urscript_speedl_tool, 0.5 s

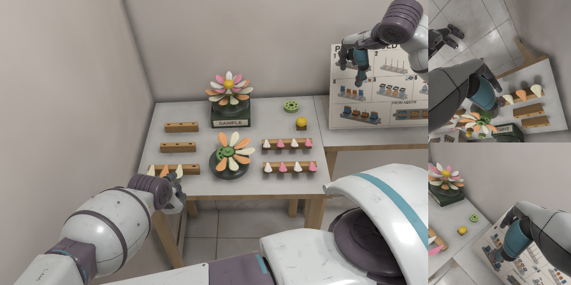R 357 678 901, 0 100 0, -25 0 97, 46, tips 22 12 153, 22 103 155, 8 54 93. L -218 858 657, 7 34 94, -19 -92 35, 5, tips 21 -40 153, 24 -76 154, 9 -54 92. Base. Camera 928, -8 72 69, 99 11 0

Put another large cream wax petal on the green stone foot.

speedl(in_tool([0.000, 0.000, 0.000, 0.00, 0.00, 0.00]), a=5) # right
rq_move(157) # right
set_thumb([0.000, 0.000, 0.000]) # right
set_index([0.000, 0.000, 0.000]) # right
set_middle([0.000, 0.000, 0.000]) # right
speedl(in_tool([0.003, -0.011, 0.011, 0.00, 0.00, 0.00]), a=5) # left
rq_move(244) # left
set_thumb([0.000, 0.000, 0.000]) # left
set_index([0.000, 0.000, 0.000]) # left
set_middle([0.000, 0.000, 0.000]) # left
set_base([0.000, 0.000, 0.000])
